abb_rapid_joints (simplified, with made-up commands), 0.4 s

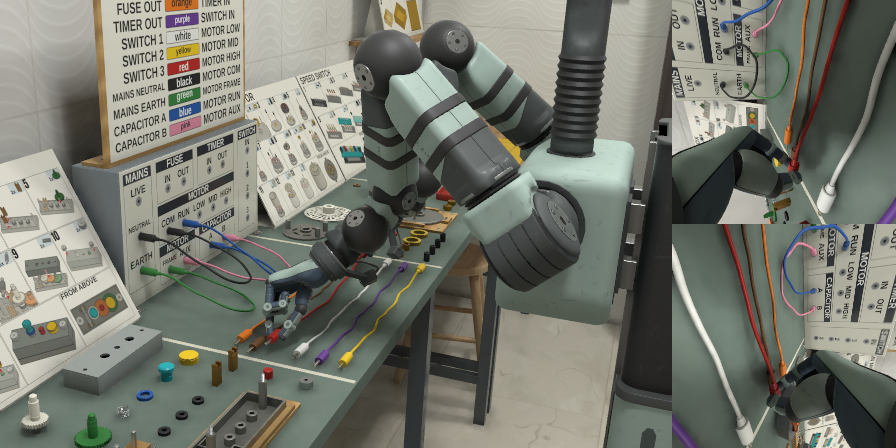R joints 137 -10 42 131 69 9 21, 426 -172 28, 2 -59 -81, 100 3 1, 1, tips 12 31 104, 13 50 106, 5 38 53, -8 35 47. L joints 138 -5 36 135 66 14 19, 428 210 29, 2 59 -81, -100 2 -1, 1, tips 12 -30 104, 13 -50 106, 6 -38 53, -8 -35 47. Torso joints 658. Base. Camera -43 1190 566, 34 -88 -32, -93 -37 3
T_ROB_R: MoveAbsJ [137.2,-10.1,41.9,131.4,68.7,8.8,21.2], v10, fine, tool0;
T_ROB_R: g_MoveTo 0.8;
T_ROB_R: Set_thumb [12.0,30.7,104.2];
T_ROB_R: Set_index [13.0,50.3,105.8];
T_ROB_R: Set_middle [5.4,37.8,52.7];
T_ROB_R: Set_ring [-8.3,34.9,47.2];
T_ROB_L: MoveAbsJ [138.1,-5.4,36.3,134.8,66.3,14.3,19.1], v10, fine, tool0;
T_ROB_L: g_MoveTo 1.0;
T_ROB_L: Set_thumb [12.1,-29.9,104.5];
T_ROB_L: Set_index [13.0,-49.6,106.0];
T_ROB_L: Set_middle [5.6,-37.5,53.0];
T_ROB_L: Set_ring [-8.2,-35.5,47.0];
Set_torso [657.9];
Set_base [0.0,0.0,0.0];

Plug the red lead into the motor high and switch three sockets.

T_ROB_R: MoveAbsJ [146.9,6.8,40.6,133.4,59.5,18.2,-6.8], v200, fine, tool0;
T_ROB_R: g_MoveTo 0.0;
T_ROB_R: Set_thumb [13.0,35.6,103.2];
T_ROB_R: Set_index [14.0,44.3,103.8];
T_ROB_R: Set_middle [5.4,36.8,54.7];
T_ROB_R: Set_ring [-8.3,35.4,48.3];
T_ROB_L: MoveAbsJ [150.2,8.1,40.6,132.5,58.3,15.3,-9.7], v300, fine, tool0;
T_ROB_L: g_MoveTo 0.0;
T_ROB_L: Set_thumb [13.0,-35.2,102.5];
T_ROB_L: Set_index [14.1,-43.6,104.0];
T_ROB_L: Set_middle [5.6,-37.5,54.9];
T_ROB_L: Set_ring [-8.2,-35.7,48.8];
Set_torso [659.0];
Set_base [0.1,-0.1,0.0];
